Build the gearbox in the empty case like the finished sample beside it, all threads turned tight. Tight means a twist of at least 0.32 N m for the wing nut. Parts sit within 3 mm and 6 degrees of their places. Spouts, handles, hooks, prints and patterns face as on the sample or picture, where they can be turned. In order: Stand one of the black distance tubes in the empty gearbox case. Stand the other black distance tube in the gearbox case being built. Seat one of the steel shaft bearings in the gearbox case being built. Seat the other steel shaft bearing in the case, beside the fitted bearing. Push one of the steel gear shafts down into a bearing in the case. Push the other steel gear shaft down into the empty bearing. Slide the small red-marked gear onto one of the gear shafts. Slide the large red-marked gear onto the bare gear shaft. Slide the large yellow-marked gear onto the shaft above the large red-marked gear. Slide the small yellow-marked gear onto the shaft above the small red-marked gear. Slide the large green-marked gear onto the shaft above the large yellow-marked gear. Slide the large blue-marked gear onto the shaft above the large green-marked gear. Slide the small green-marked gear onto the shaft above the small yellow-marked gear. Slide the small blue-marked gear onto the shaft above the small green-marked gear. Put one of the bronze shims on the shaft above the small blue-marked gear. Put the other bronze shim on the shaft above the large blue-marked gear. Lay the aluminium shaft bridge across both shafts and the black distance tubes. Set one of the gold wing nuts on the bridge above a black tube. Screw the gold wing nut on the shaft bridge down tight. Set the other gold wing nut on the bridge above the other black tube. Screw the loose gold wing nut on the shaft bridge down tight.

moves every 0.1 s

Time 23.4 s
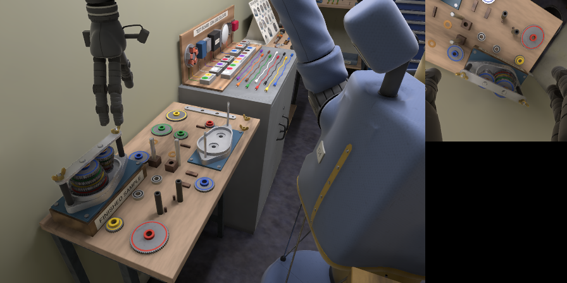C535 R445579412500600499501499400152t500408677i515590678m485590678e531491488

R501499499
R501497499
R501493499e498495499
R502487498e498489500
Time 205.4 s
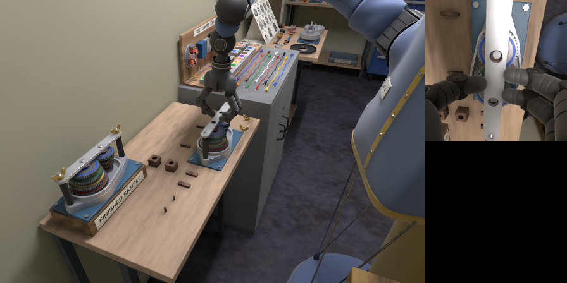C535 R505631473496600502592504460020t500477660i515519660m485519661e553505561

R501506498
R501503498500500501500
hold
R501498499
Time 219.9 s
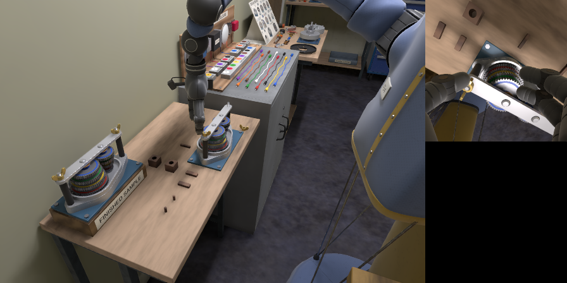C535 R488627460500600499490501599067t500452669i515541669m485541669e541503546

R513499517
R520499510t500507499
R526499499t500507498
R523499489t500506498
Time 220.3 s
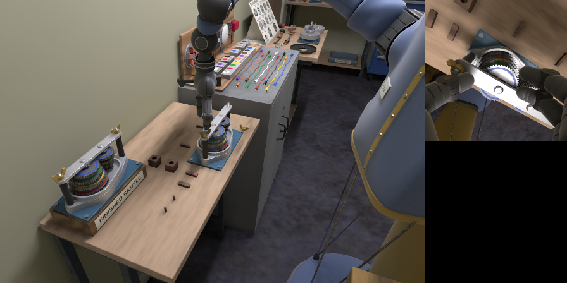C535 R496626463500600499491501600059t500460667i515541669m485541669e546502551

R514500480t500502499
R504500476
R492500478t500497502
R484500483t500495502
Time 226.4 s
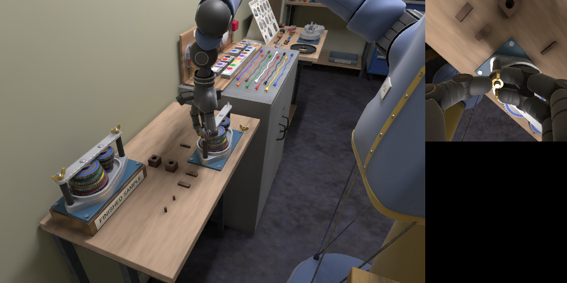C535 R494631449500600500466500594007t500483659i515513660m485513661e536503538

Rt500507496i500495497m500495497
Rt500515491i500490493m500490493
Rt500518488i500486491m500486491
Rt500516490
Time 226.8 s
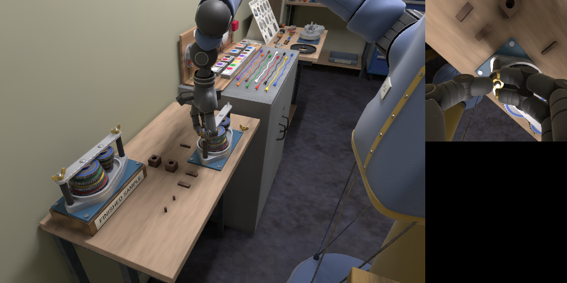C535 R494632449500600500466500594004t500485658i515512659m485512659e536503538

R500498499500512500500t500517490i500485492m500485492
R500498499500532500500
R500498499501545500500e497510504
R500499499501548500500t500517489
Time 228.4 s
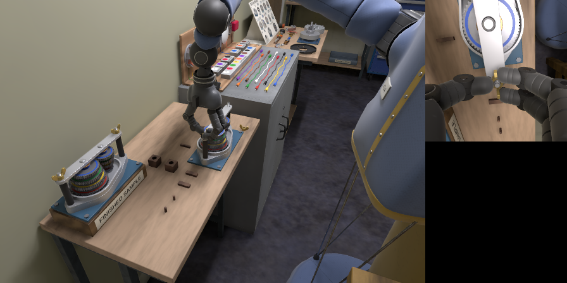C535 R494631449499600500578500438004t500485658i515509660m485514661e533517544

hold
Ri500490493m500480489
R501499498500502500500
hold
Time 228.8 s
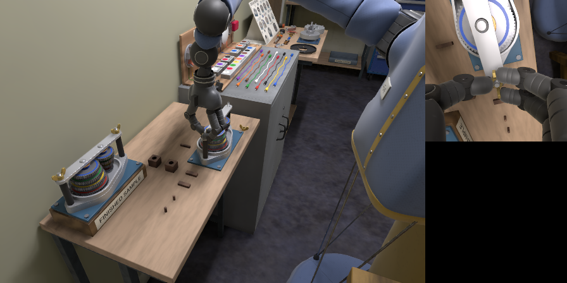C535 R494631449499600500575501434004t500485659i515508659m485515661e533517545

hold
Rt500514491i500492494m500483490
Rt500506497i500497498m500493497
Rt500499500i500501500m500500501
Rt500498500i500502500m500502500
Rt500497500i500504500m500503500
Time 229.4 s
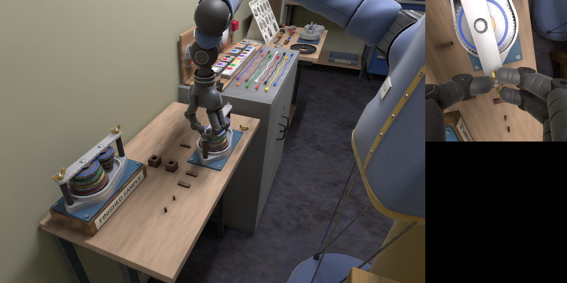C535 R494631449499600500575500434006t500484659i515509659m485516662e533517545

Rt500496500i500505500m500504499
Rt500489501i500513500m500509498
Rt500492500i500512501m500506499
Rt500496500
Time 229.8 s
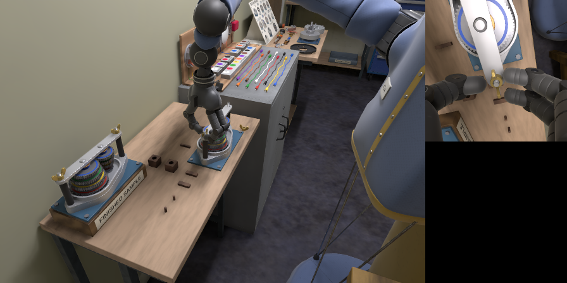C535 R494631449500600500574500433022t500476659i515518659m485522660e533518545

Rt500501500
Rt500501500
R501495499e502492497
R501489499e506482497
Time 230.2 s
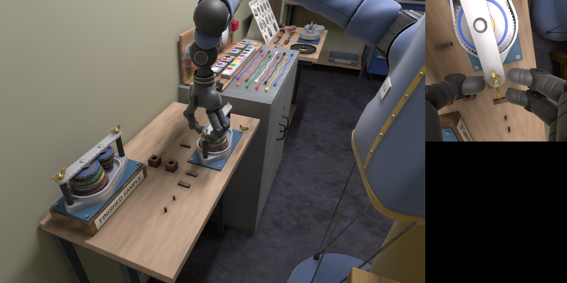C535 R494631449500600500574500433026t500475659i515523660m485524660e533516544

R501480499500499500500e511468494
R502474501501497500500t500498500i500503500m500502500e516457491
R505475504501493500500e517464496
R508481508501488500500i500502500e515481506
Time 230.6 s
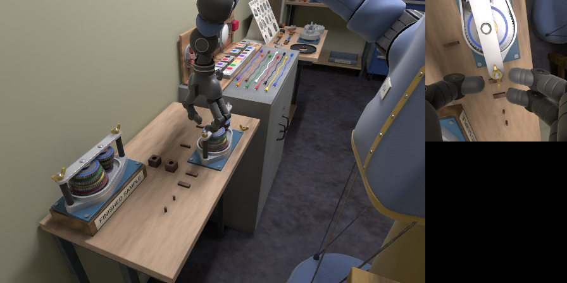C535 R495622450499600500578501437030t500473659i515525660m485525660e539500541

R509488512500484501500e514492511
R510491513500482501500
R511493513501482501500
R511493513501481501500
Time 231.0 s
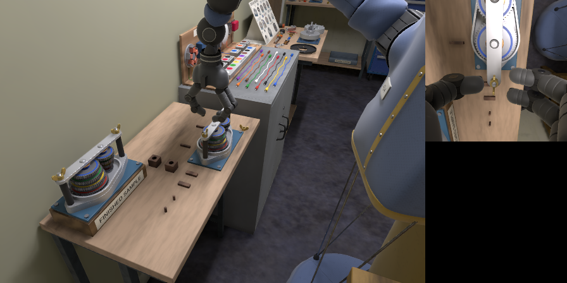C535 R499618456498600501591502458030t500473659i515526660m485526660e546497546

R511495513501481501500
R512496513501481501500
R512497513501482501500e515498515
R511498513500482501500e516498516
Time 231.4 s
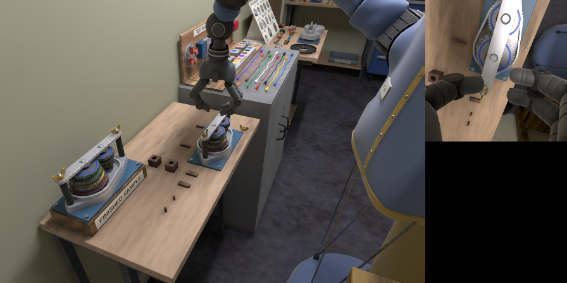C535 R503617462496600501599504486031t500473659i515526660m485526660e552495552

R511498513500481501500
R511498513500481502500
R511499513500482502500
R511500513500482501500
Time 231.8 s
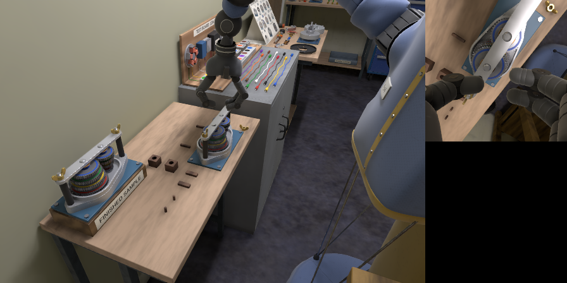C535 R508617468493600499599507513031t500473659i515526660m485526660e559496560

R511501513500481501500
R512501513500481501500e518505518
R512502513500482501500
R511502512500482501500
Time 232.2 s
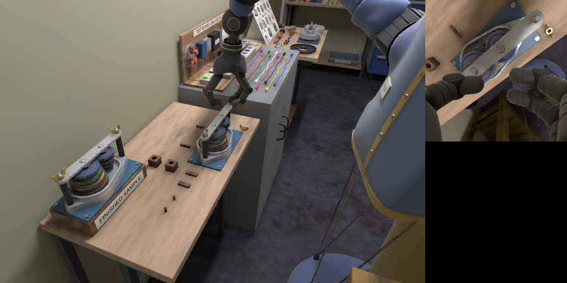C535 R512618474492600496591509540031t500473659i515526660m485526660e566497567

R511502513500481501500
R511502513500481501500
R511504513499482501500e520510519
R511505513499482501500
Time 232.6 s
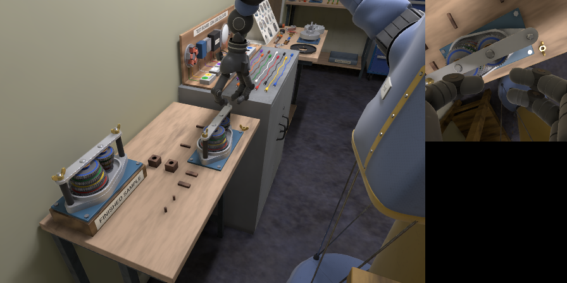C535 R517620480492599493576511564031t500473659i515526660m485526660e574501575

R511505513499481501500
R511506514499481501500
R511507514499482501500
R511507514500482501500
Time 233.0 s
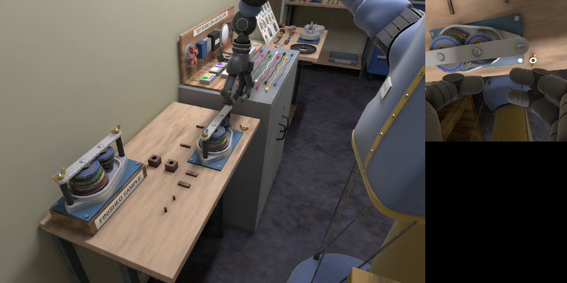C535 R521623486493599489555513582031t500473659i515526660m485526660e582507583

R511508513500481500500e518512515
R511510513499481500500e518513514
R511512513499482500500
R511513514499482501500
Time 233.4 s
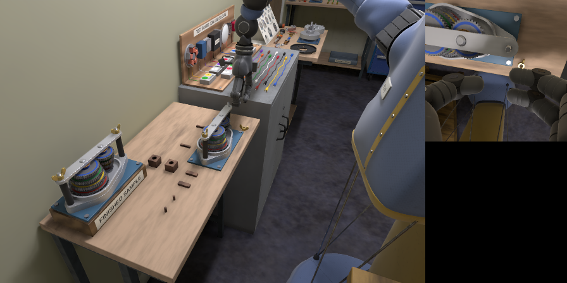C535 R526627492496599486530515594031t500473659i515526660m485526660e589512588

R511517514499481500500
R510521514499481500500
R510529513499482500500e509521511
R510536512499484500500e505522509
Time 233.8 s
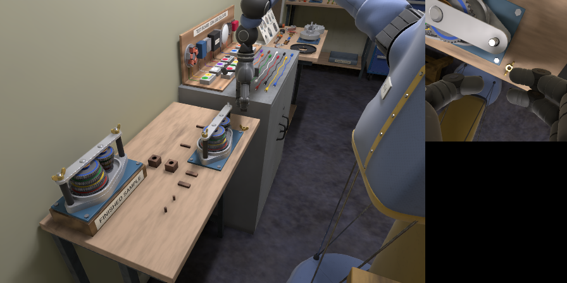C535 R530637499500599483503517599031t500473659i515526660m485526660e594520593

R507537507499489500500e499521506
R504535503500494500500
R502526500
R501516500e500519506
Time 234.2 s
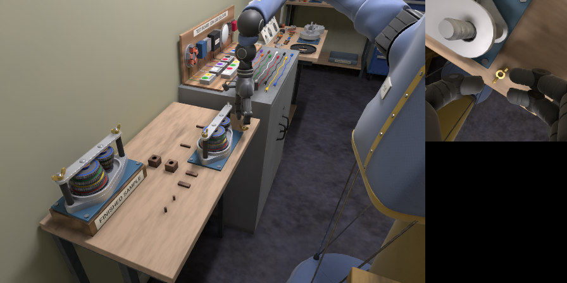C535 R532652501502598483492518598031t500473659i515526660m485526660e591527594

R501506499
hold
hold
hold
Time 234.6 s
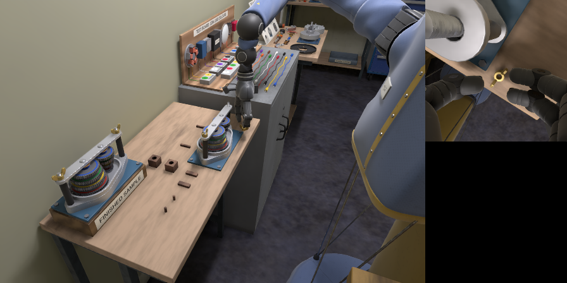C535 R532654501502598483492517598031t500473659i515526660m485526660e591530595

hold
R501501498e503509504
R502504498500500501500e504515505
R502509498e503520506
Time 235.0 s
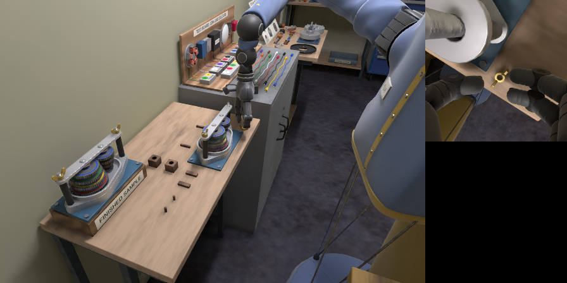C535 R532655501501598483492517598031t500473659i515526660m485526660e591532596

R501511498e501519505
R501511499e500513503
R501507499t500505500i500496500m500495500e501507502
R501503499t500506500i500495500e502503501
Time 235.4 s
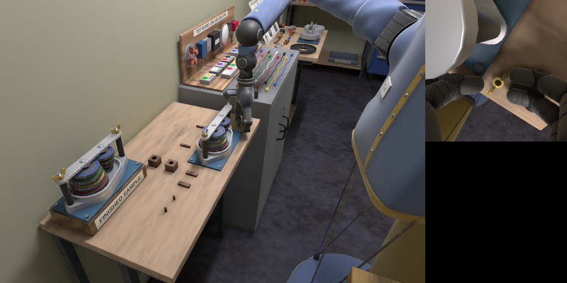C535 R532660501501598483492517598029t500474659i515525660m485525660e590537597

R501502499i500495500m500495500
Rt500503500i500495500m500494500
Rt500502500i500495500m500495500
Rt500503500i500495500m500494500
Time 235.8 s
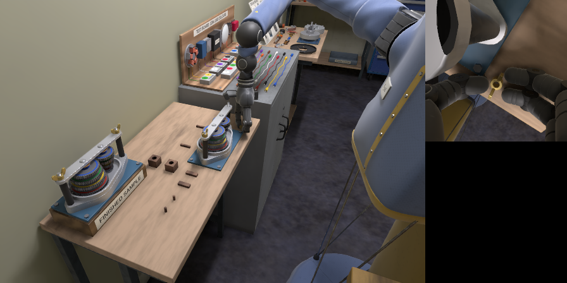C535 R532661501501598483492517598017t500479659i515519660m485518660e590538597

Rt500503500i500495500m500494500
Rt500504500i500495500m500494500
Rt500504500i500495500m500494500
Rt500499500i500495500m500494500
